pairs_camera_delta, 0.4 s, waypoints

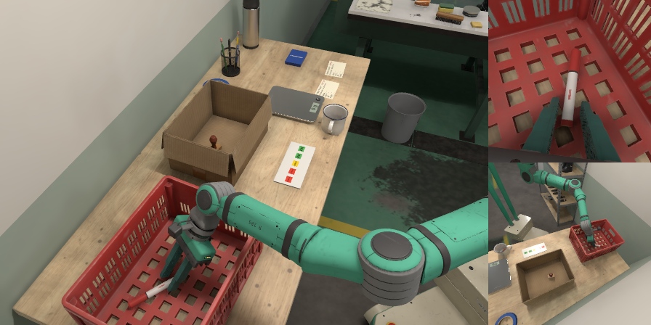R -190 298 986, -46 79 39, -55 -61 58, 33. Camera 953, 0 -69 -72

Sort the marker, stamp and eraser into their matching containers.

position x=-1 y=-78 z=-82
